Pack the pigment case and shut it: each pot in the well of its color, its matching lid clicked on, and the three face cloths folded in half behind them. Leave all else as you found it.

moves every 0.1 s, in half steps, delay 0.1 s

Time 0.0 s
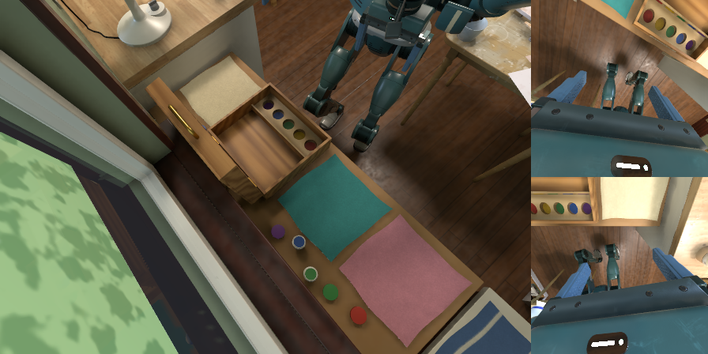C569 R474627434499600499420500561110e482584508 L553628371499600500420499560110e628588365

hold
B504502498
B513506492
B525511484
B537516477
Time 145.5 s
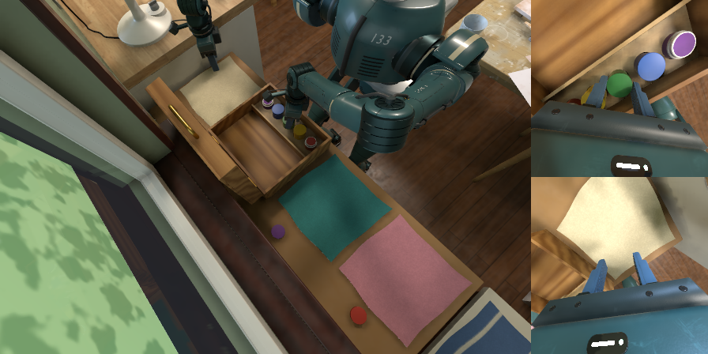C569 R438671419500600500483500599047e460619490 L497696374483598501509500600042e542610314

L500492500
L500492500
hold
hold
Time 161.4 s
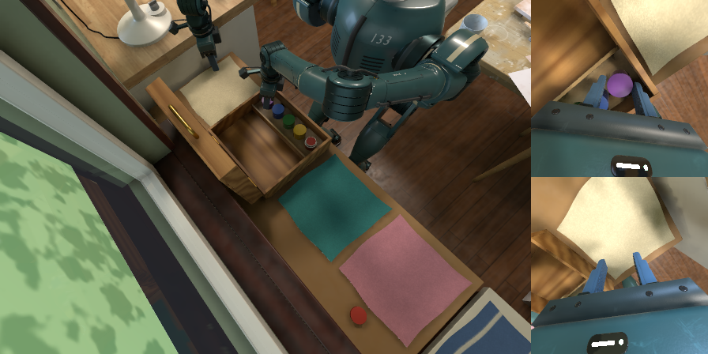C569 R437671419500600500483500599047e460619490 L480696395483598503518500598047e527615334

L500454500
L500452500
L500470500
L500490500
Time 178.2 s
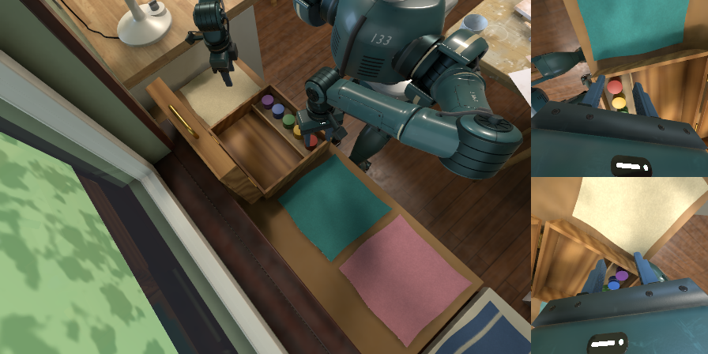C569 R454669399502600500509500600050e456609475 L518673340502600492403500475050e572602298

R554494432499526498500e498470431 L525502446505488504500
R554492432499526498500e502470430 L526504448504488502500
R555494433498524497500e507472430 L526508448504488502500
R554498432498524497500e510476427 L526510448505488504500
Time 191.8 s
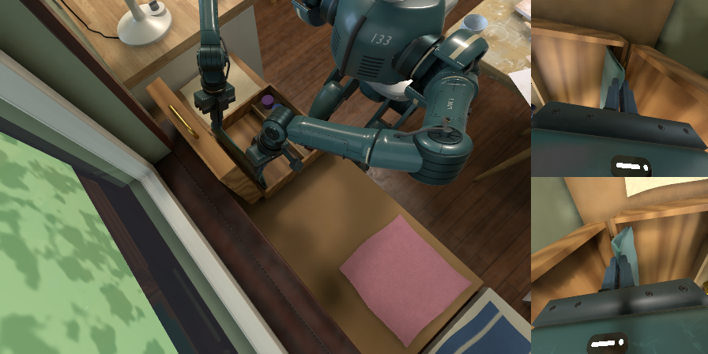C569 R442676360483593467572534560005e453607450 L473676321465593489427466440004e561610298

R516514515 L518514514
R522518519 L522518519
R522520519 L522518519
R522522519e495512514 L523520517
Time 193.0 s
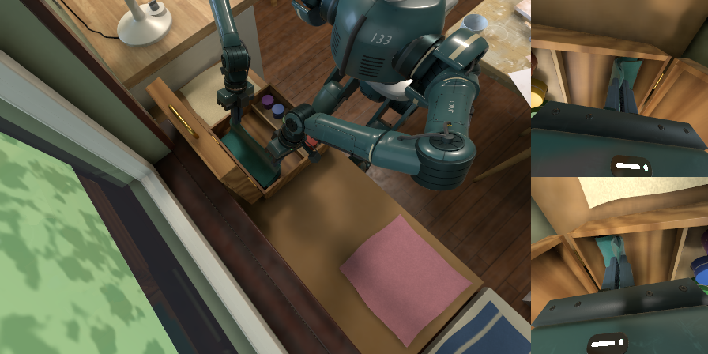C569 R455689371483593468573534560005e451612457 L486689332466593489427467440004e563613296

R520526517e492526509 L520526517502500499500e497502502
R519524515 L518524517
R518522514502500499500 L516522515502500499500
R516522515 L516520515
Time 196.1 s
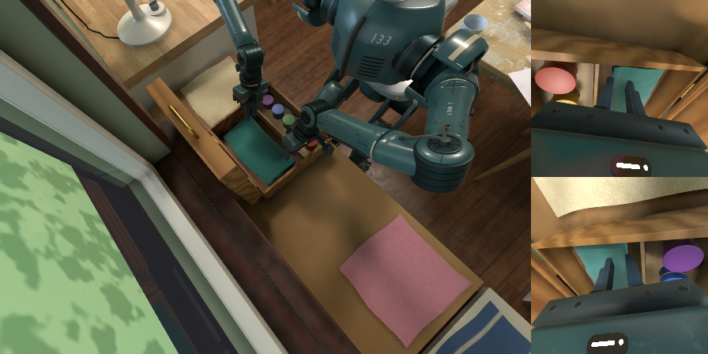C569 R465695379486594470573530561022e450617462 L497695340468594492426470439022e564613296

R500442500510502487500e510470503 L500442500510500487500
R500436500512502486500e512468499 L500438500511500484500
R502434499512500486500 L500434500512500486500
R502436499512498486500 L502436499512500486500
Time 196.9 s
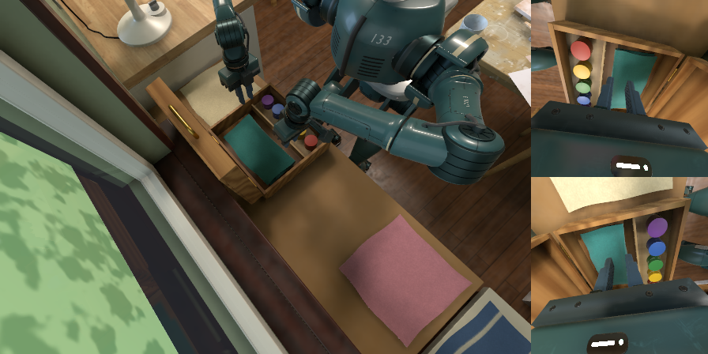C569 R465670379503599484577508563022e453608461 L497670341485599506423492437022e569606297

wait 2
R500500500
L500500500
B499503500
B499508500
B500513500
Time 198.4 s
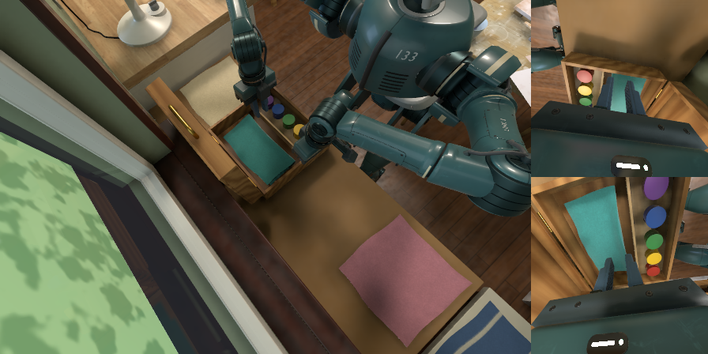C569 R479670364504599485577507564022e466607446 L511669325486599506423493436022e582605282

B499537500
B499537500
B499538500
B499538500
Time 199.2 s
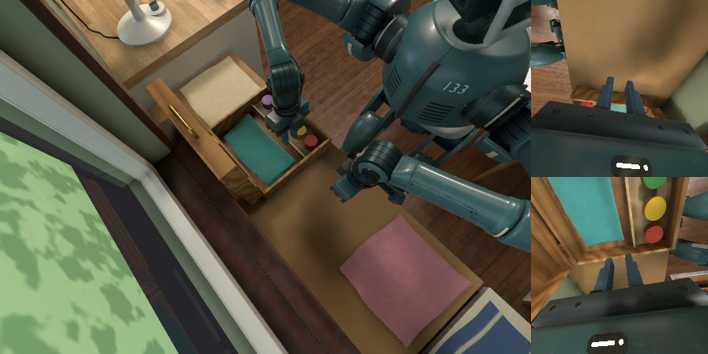C569 R500670339504599485577507563022e487607421 L532670301486599506423493437022e603605257

B499529500
B500526500
B500523500
B500519500
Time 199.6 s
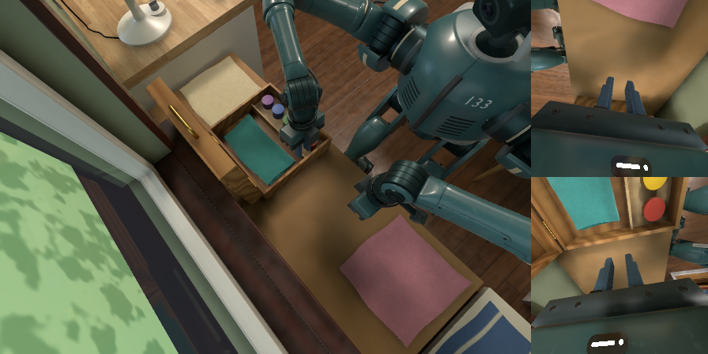C569 R508670330504599485577507564022e496607412 L540669291486599506423493436022e611605248

B499515500
B500511500
B500507500
hold
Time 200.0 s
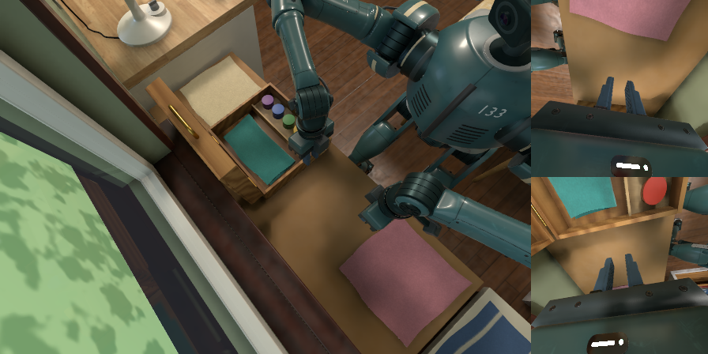C569 R513669324504599485577507564022e500607406 L545669286486599506423493436022e616605242

hold
hold
hold
hold
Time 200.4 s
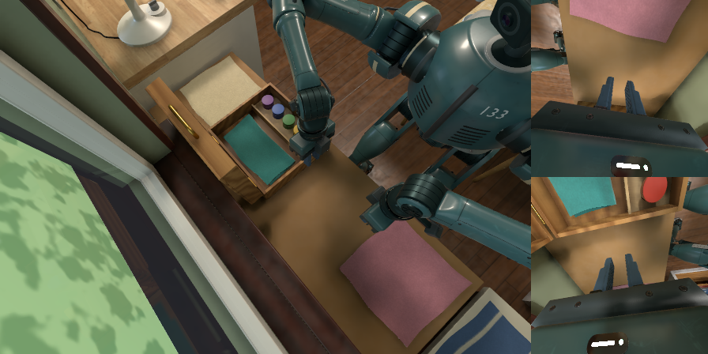C569 R513670324504599485577507564022e500607406 L545669285486599506423493436022e616605242

R515504481500500500529 L515504484500500500529
R531510461502500499500 L532510463502500499500
R545512446 L545514446
R550514440502500499500 L548516441502500499500
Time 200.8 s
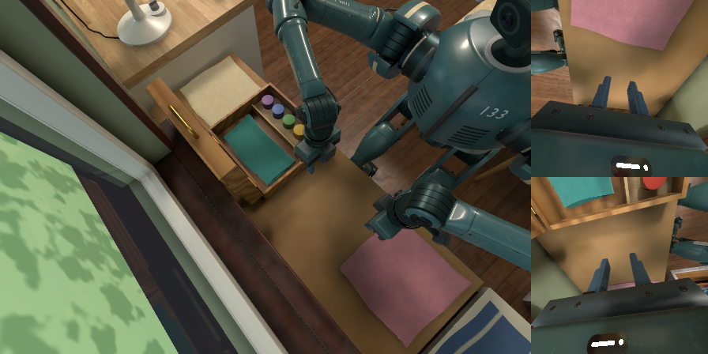C569 R517671318504599486577506564040e500607401 L549671280486599507423494436035e621607240

R552516436e510488420 L551516439500500497500
R553516435500500497500e516490418 L553516435502500496500
R554516436e518494418 L553516435
R553516435500500497500e521500419 L553516437502500499500
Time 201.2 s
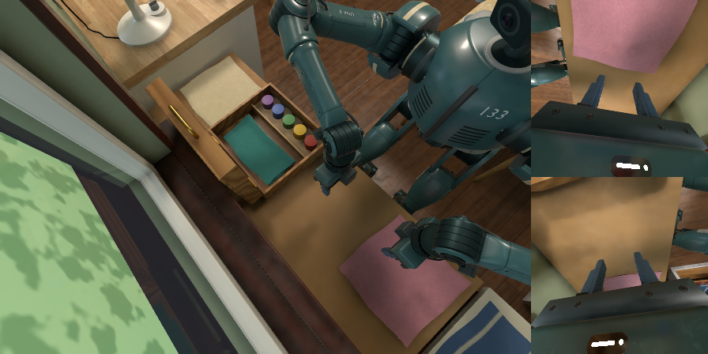C569 R529674304505599487577504564051e502604383 L561674266488599508423496436051e635612234

R553516435 L553516437500500497500
R553516435502500499500 L553516435502500496500
R553516435502500499500 L553516435e563522500
R555516433500500497500 L553518435502500499500
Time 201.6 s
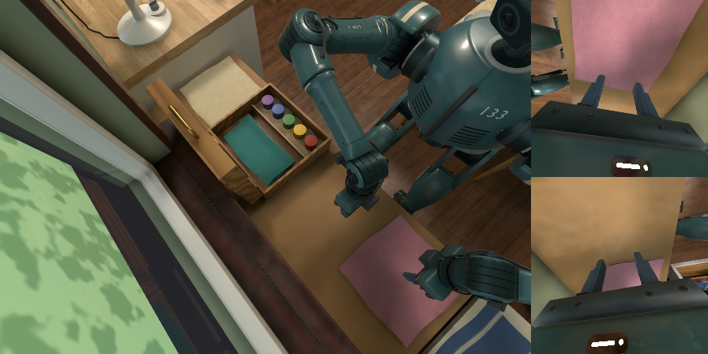C569 R540678290507599488577502564051e507605365 L572678251489599510423498436051e651619232

R554518436 L550518437500500497500
R553524437500500497500 L551524439502500496500
R548534441 L548534444
R545546446 L544546449
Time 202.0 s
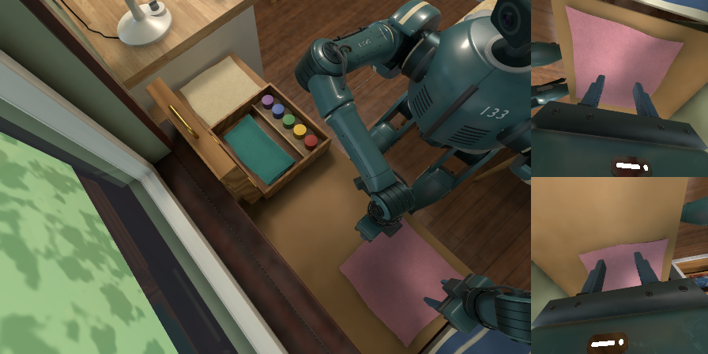C569 R552683276509599489577500564051e515609349 L583683237490599511423500436051e663624233

R534556459 L533554460
R524558472 L524558472
R515552481 L515552481
R512540486 L512538486
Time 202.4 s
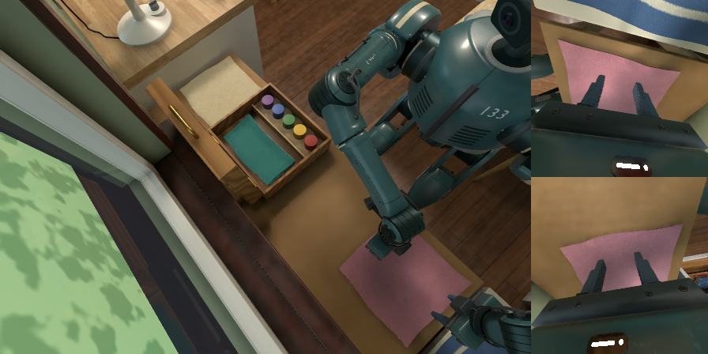C569 R558694267509599490577500564051e522617338 L590695229491599511423500436051e669630234

R506520491 L507520492
R500506497e508494497
Re504494499 L500500500e497492500
hold
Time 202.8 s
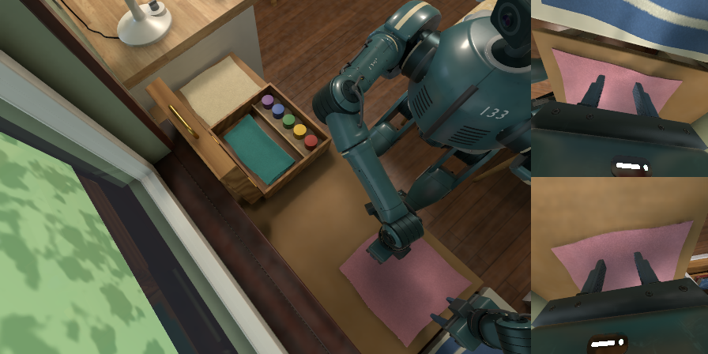C569 R560698266509599489577500564051e524620335 L591698228491599511423500436051e670632234

hold
hold
R501510504 L497510500
R499518508 L493520500
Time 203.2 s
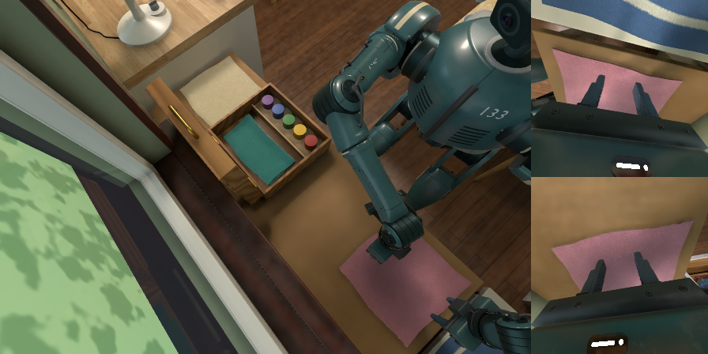C569 R560699266509599489577500564051e524620336 L591699228491599511423500436051e670631234

R498522507 L493524500
R496520505 L493524500
R499518506 L494518499
R498516504 L497512500
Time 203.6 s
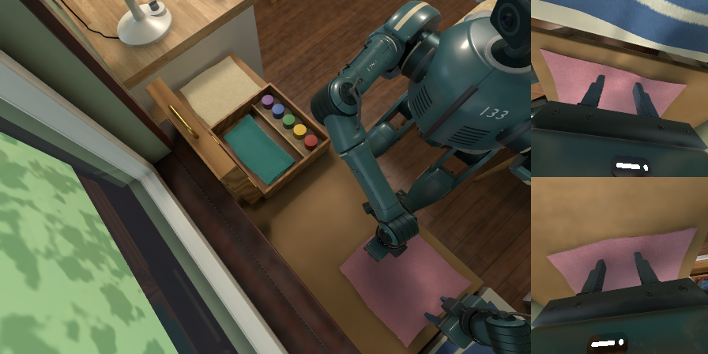C569 R559703267509599489577500564051e523621336 L589704228491599511423500436051e668631233

R500512503 L500510500
R500510500 L500510500
R500508500 L500510500
R500508500 L500508500
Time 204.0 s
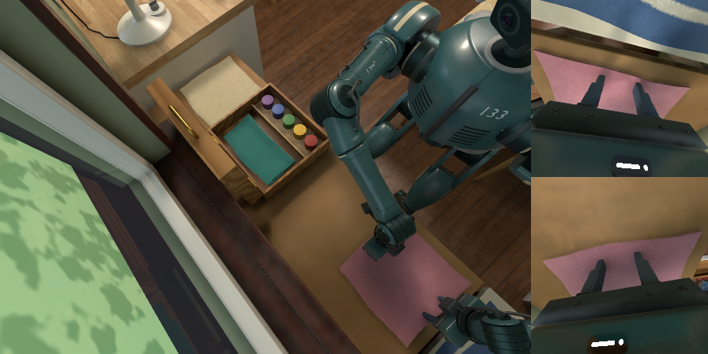C569 R559706268509599489577500564050e523623335 L589706228491599510423499436051e667632233

L500506500500500500497
L500504500502500499490
hold
L500504500500500500509
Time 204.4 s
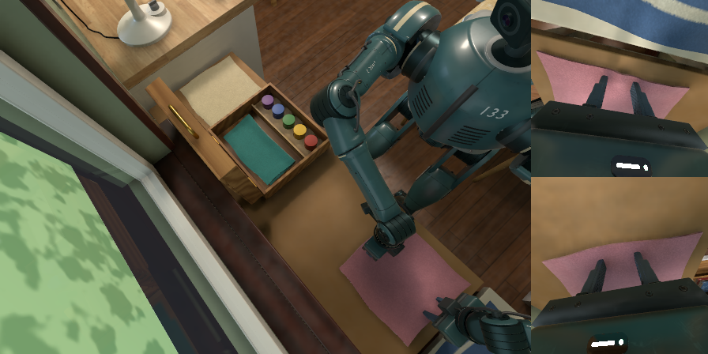C569 R559706268509599489577500564050e523623335 L589706228491599511423500436041e666632233

hold
hold
hold
R500504500500500500493 L502504499500500500493
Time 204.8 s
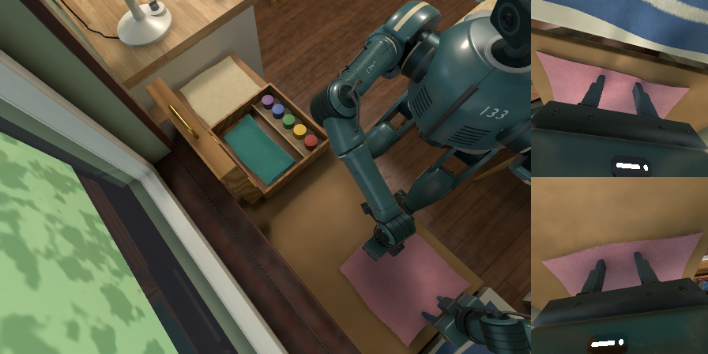C569 R559706268509599489577500564050e523623335 L589706228491599510423500436050e666632233

hold
R499504498500500500493 L502504499500500500493
L500504500502500499493
R500504500500500500493
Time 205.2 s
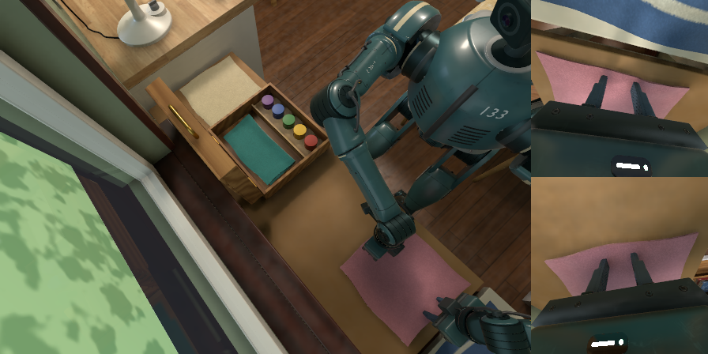C569 R559706268509599489577500564039e523623335 L589706228491599510423500436038e667632233

L500504500500500500493
R500504500500500500493
L502504499500500500493
R500504500501500502493
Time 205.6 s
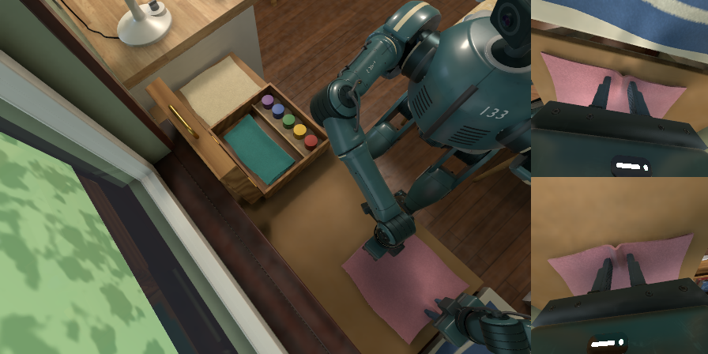C569 R559706268509599489577500564027e523623335 L589706228491599511423500436026e666632233

L502504499500500500493
R499504498500500500493
L500504500500500500493
R498504501502500499495
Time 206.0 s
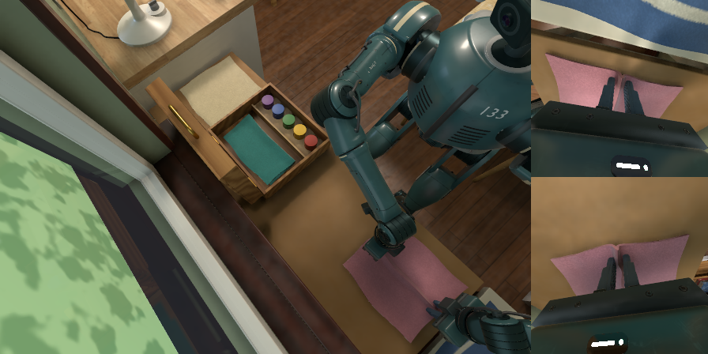C569 R559706268509599489577500564014e523623335 L589706228491599510423499436013e667632233

L500504500502500499496
R499504498500500500497
L502504499500500500497
R500504500500500500497
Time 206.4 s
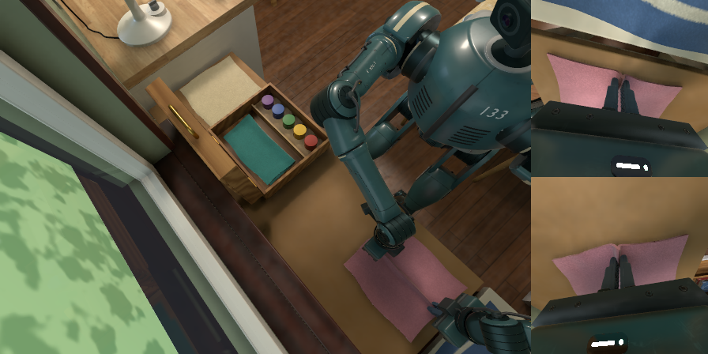C569 R559706268509599489577500564005e523623335 L589706228491599511423500436005e666632232

hold
hold
R498504501500500500504
L500504500500500500504
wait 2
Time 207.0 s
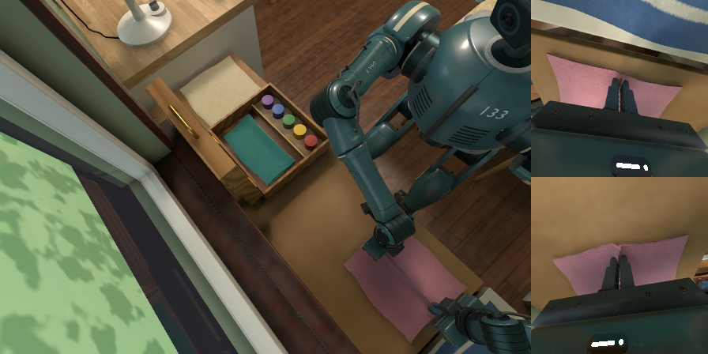C569 R559706268509599489577500563005e523623335 L589706228491599511423499436005e667632233

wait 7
R500490500 L503490500
R500474500 L502474499
R500458500 L500456500
R498448501 L500446500
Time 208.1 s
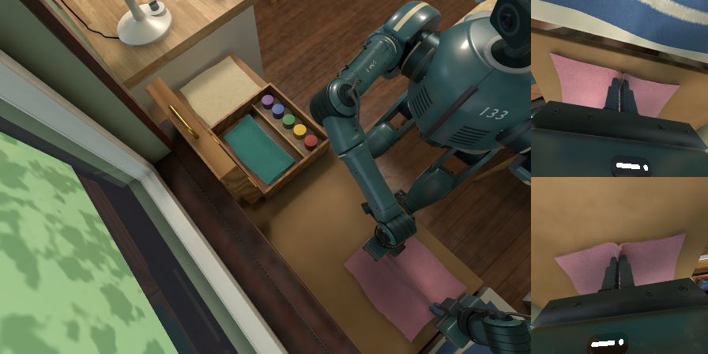C569 R559703268509599489577500563004e523622336 L589704228491599511423500436005e667632233

R500442500 L500444500
R500442500 L500442500
R500438500 L500438500
R500434500 L499434498e500478503
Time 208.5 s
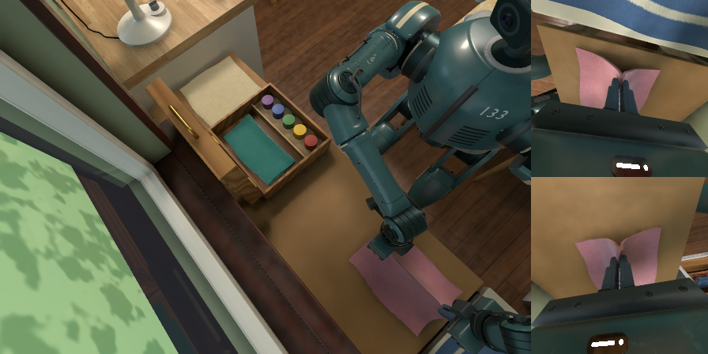C569 R559691268509599489577500564004e523616338 L589692228490599511423500436005e669630234

R500432500 L499434498
R498434501501500502500 L499434498
R500434500 L500432497
R499432498 L502432499
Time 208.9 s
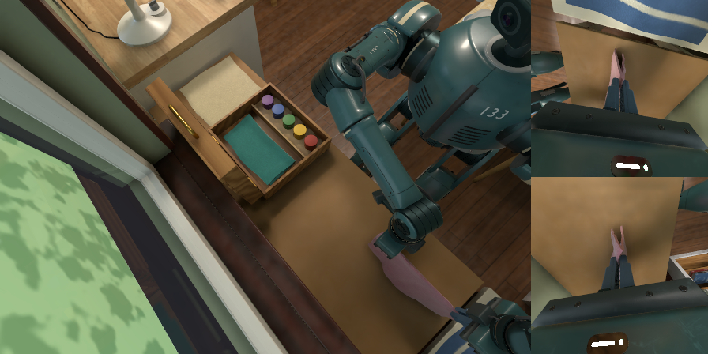C569 R559677268509599489577500564004e523609341 L589677228490599511423499436005e669626234

R500432500 L500434500499500498500
R500436500e512472509 L499434498
R498444501e513474508 L500444500
R500456500e511482504 L502456499e494480502
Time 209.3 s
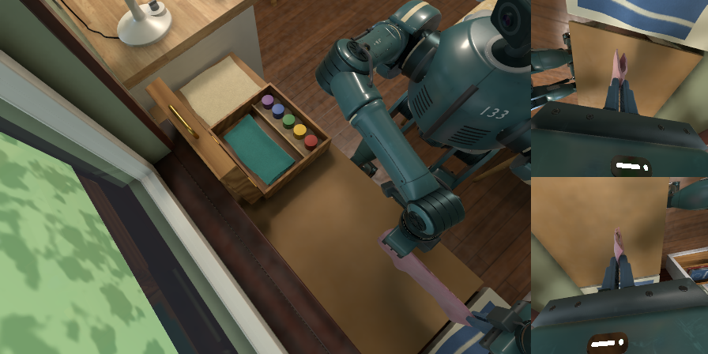C569 R559662268509599489577500564004e526603342 L589662228491599511423500437005e668622235

R499476498e506490501 L500476500
L499492498
hold
hold
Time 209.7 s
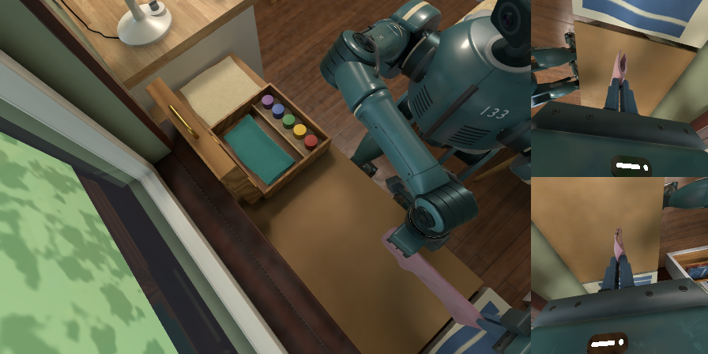C569 R559656268509599489577500564004e527601343 L589656228491599511423500437005e667619235

hold
hold
hold
hold
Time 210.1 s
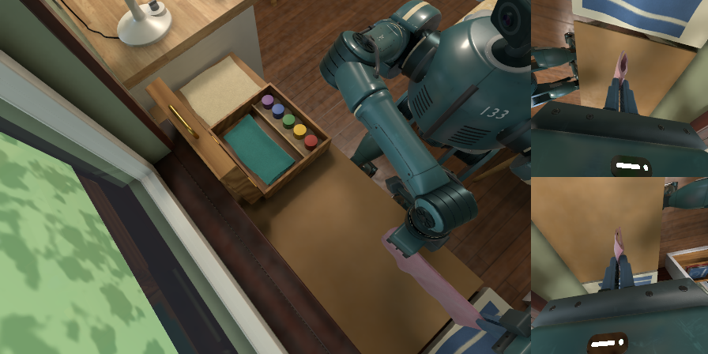C569 R559656268509599489577500564004e527601343 L589656228491599511423500437005e667619235

hold
hold
hold
hold
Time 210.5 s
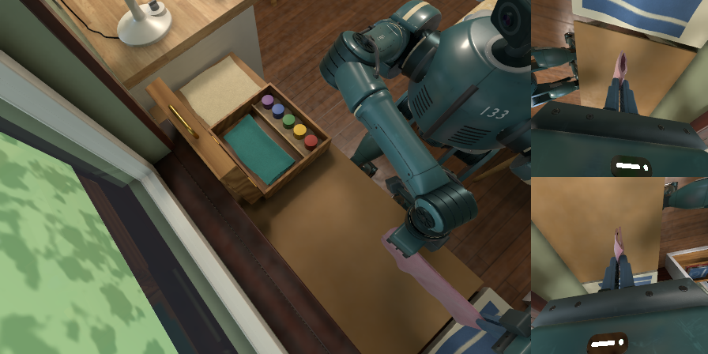C569 R559656268509599489577500564004e527601343 L589656228491599511423500437005e667619235

hold
hold
hold
hold
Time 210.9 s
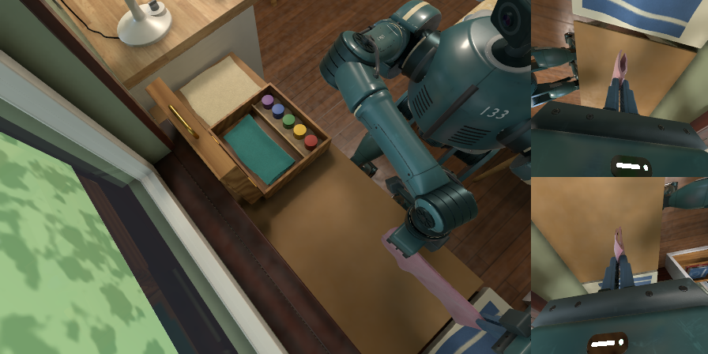C569 R559656268509599489577500564004e527601343 L589656228491599511423500437005e667619235

hold
hold
hold
hold
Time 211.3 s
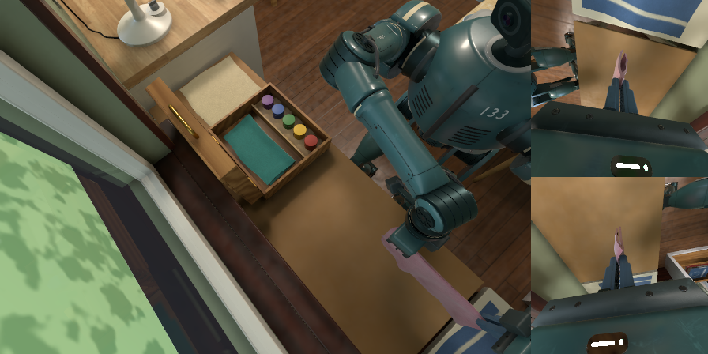C569 R559656268509599489577500564004e527601343 L589656228491599511423500437005e667619235

hold
hold
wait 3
B500498500
B500496500
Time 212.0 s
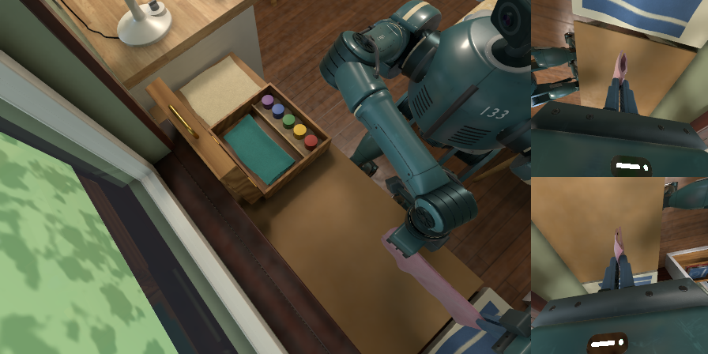C569 R559656268509599489577500564004e527601343 L589656228491599511423500437005e667619235

B500492500
B500489500
B500486500
B500483500
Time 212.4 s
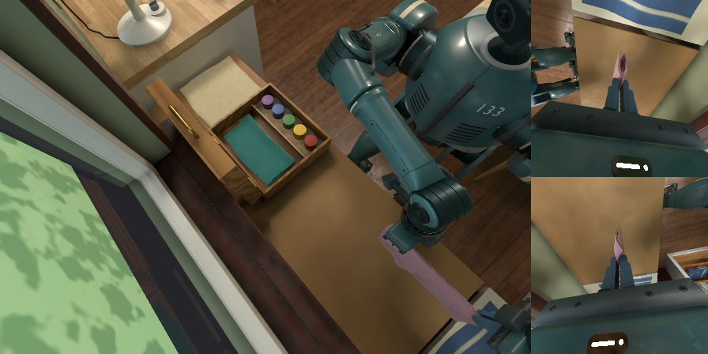C569 R557656270509599489577500564004e525601345 L587656230491599511423500437005e665619237

B500480500
B500477500
B500475500
B500472500
